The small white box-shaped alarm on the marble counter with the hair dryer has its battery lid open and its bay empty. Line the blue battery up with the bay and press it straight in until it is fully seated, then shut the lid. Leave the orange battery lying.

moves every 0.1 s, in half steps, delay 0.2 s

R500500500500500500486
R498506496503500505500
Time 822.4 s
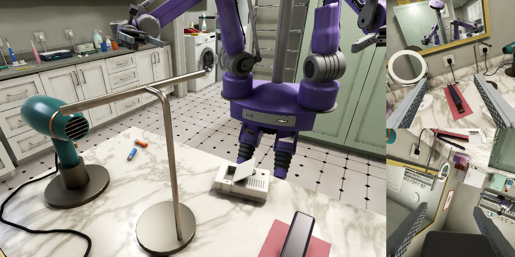C528 R469520417554507416581522554080e527476494 L585517348424507435437514576080e622471482

R496514489508502512500
R494528476514502524500
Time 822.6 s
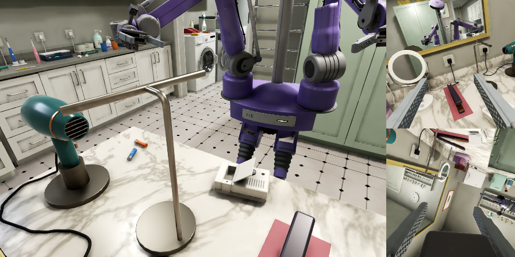C528 R469520417554507416581523554073e527476494 L585517348424507435437514576080e622471482

R490542465522502536500
R489554457528500547500
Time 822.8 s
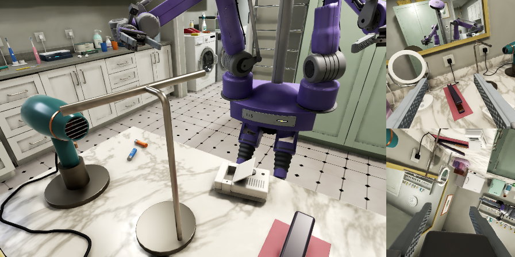C528 R468522415552514416580525554066e527475494 L585517348424507435437514576080e622471482

R487562453532500552500
R484564453533498554500
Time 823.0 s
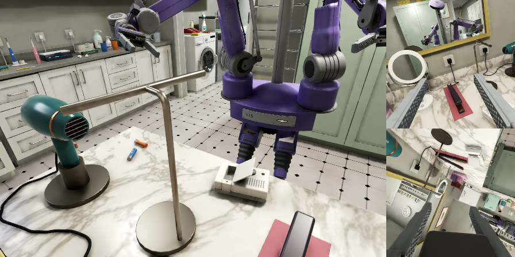C528 R467527411549529418576532556066e528475494 L585517348424507435437514576080e622471482

R483564455536498553500
R485566456536496553500
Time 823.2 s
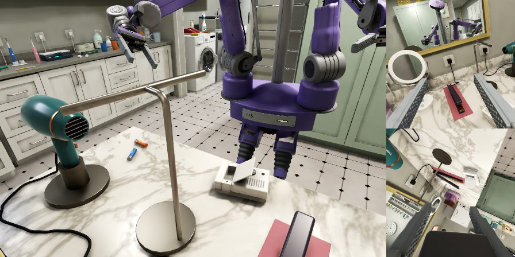C528 R465534406541548423568540561066e530475493 L585517348424507435437514576080e622471482

R485568456537494552500
R485568459539494550500
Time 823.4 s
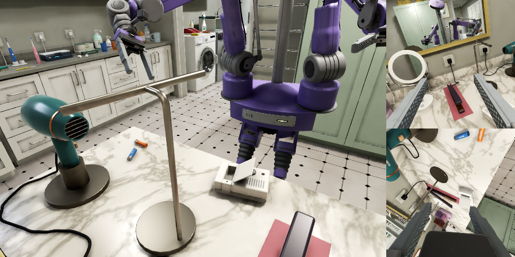C528 R463541401531565431559544568066e532474493 L585517348424507435437514576080e622471482

R482568462539492550500
R483570465540490549500
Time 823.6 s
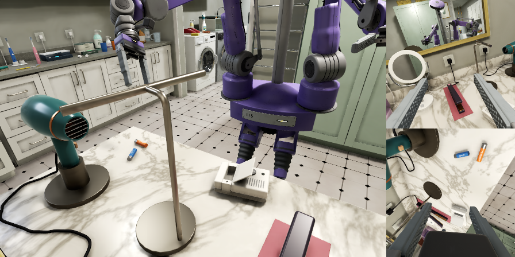C528 R462549396519579442548544576066e533475491 L585517348424507435437514576080e622471482

R481572466541490547500
R482574469544490547500
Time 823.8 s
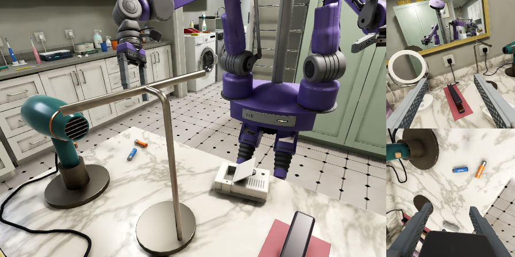C528 R460556392505589455538540583066e532475488 L585517348424507435437514576080e622471482

R481574473545490546500
R483572480545488543500
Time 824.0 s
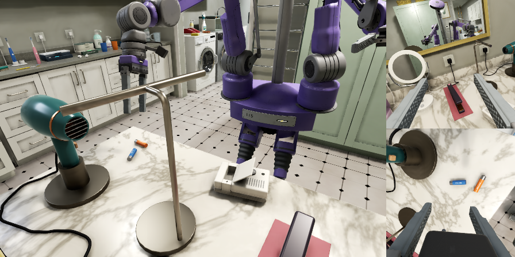C528 R458564388491595469528532590066e531477484 L585517348424507435437514576080e622471482

R483568486543490539500
R485556493534492531500
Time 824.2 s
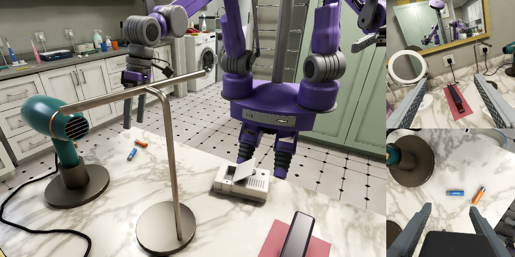C528 R456572385476596485520520596066e529480477 L585517348424507435437514576080e622471482

R490538497525494520500
R496520502514498512500
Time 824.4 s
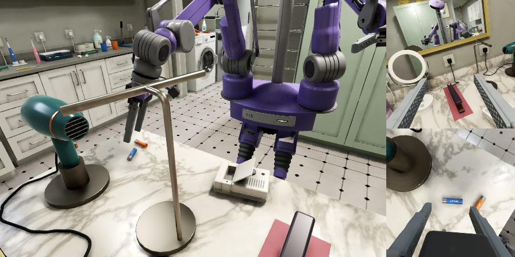C528 R455579383463593498514508599066e527484470 L585517348424507435437514576080e622471482

R497508503
hold
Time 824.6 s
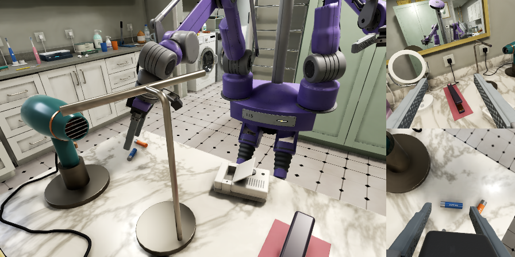C528 R454583383457590504512501599066e527488466 L585517348424507435437514576080e622471482

hold
R500502500500498500500
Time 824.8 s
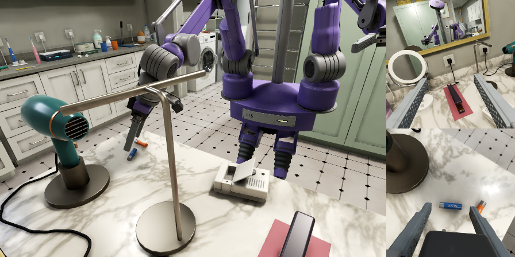C528 R454583384456590505512500599066e527488465 L585517348424507435437514576080e622471482

R500508500500496500500
R500518500500492500500
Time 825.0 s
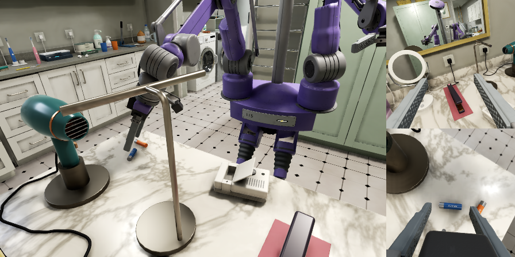C528 R454583384456590505512500599066e527488465 L585517348424507435437514576080e622471482

R500528500500488500500
R497536500501486498500
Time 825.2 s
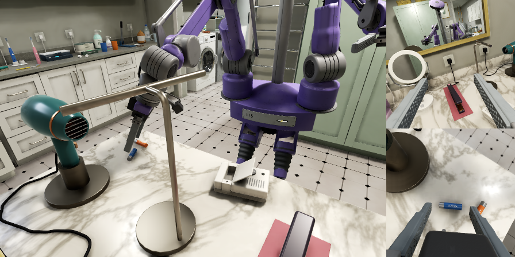C528 R454585384456590504510500600066e527488465 L585517348424507435437514576080e622471482

R494534501501490498500
R494526501500496500500
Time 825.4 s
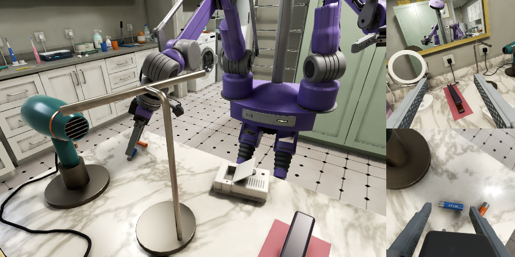C528 R454588384456590502505500600066e526489464 L585517348424507435437514576080e622471482

R497518500
R497510500
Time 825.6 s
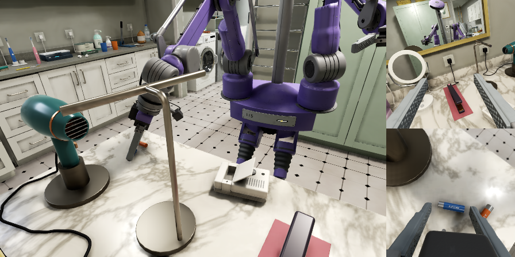C528 R453592384456590501502500600066e525490463 L585517348424507435437514576080e622471482

hold
R500502500
